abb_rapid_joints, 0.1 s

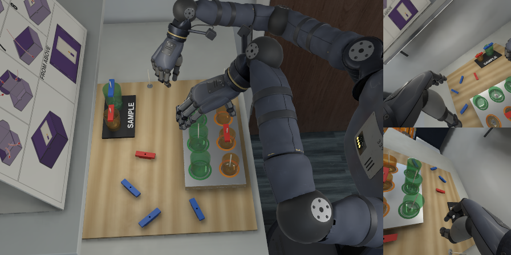R joints 55 60 -37 80 93 -79 -39, 575 -385 133, 0 1 -100, 64 77 0, 7, tips 15 31 125, 15 62 125, 6 44 74, -10 40 66, -21 39 59. L joints 111 4 -76 88 -106 101 -100, 505 -83 344, 0 0 -100, -100 0 0, 96, tips 15 12 123, 21 -106 124, 4 -106 125, -13 -107 122, -28 -104 102. Torso joints 686. Camera 595 517 1140, -5 -58 -81, -100 10 0
T_ROB_R: MoveAbsJ [55.3,59.9,-37.0,80.3,93.0,-79.3,-39.2], vmax, fine, tool0;
T_ROB_R: g_MoveTo 7.0;
T_ROB_R: Set_thumb [14.8,30.8,124.7];
T_ROB_R: Set_index [15.5,61.7,125.4];
T_ROB_R: Set_middle [6.4,43.9,74.4];
T_ROB_R: Set_ring [-9.9,40.0,65.8];
T_ROB_R: Set_little [-21.1,39.1,59.3];
T_ROB_L: MoveAbsJ [111.4,4.1,-76.4,87.6,-106.4,101.4,-100.0], vmax, fine, tool0;
T_ROB_L: g_MoveTo 96.0;
T_ROB_L: Set_thumb [15.0,12.0,123.1];
T_ROB_L: Set_index [21.1,-105.7,124.2];
T_ROB_L: Set_middle [4.0,-106.2,125.3];
T_ROB_L: Set_ring [-12.6,-106.9,121.5];
T_ROB_L: Set_little [-28.2,-104.4,102.2];
Set_torso [686.4];

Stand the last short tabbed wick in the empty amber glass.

T_ROB_R: MoveAbsJ [60.3,56.0,-38.3,67.0,90.9,-80.9,-46.7], vmax, fine, tool0;
T_ROB_R: g_MoveTo 7.3;
T_ROB_R: Set_thumb [14.7,30.9,124.7];
T_ROB_R: Set_index [15.4,62.1,125.4];
T_ROB_R: Set_middle [6.4,43.8,74.4];
T_ROB_R: Set_ring [-9.9,40.0,65.9];
T_ROB_R: Set_little [-21.7,39.1,59.6];
